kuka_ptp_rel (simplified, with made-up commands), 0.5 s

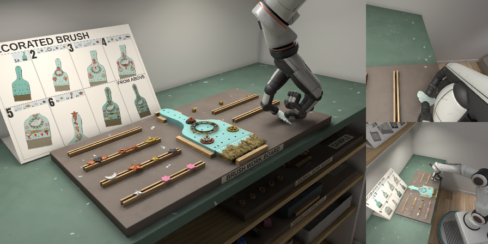R joints 56 21 97 -42 67 92, 350 -535 833, 35 1 -94, -82 -47 -31, 8, tips 25 46 154, 25 87 157, 9 63 94, -14 59 84, -31 58 76. Torso joints 369. Base. Camera 183 320 1205, 44 -80 -41, -89 -46 -4

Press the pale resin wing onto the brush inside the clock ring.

PTP_REL {A1 -0.52, A2 -5.13, A3 5.51, A4 2.31, A5 -9.76, A6 -9.87}
GRIP(0.0)
SET_thumb({thumb_x 0.5, thumb_y 3.1, thumb_z -1.1})
SET_index({index_x 0.5, index_y -4.3, index_z -2.8})
SET_middle({middle_x 0.0, middle_y 0.0, middle_z -2.3})
SET_ring({ring_x -0.9, ring_y 0.8, ring_z -1.4})
SET_little({little_x 0.0, little_y 1.0, little_z -2.0})
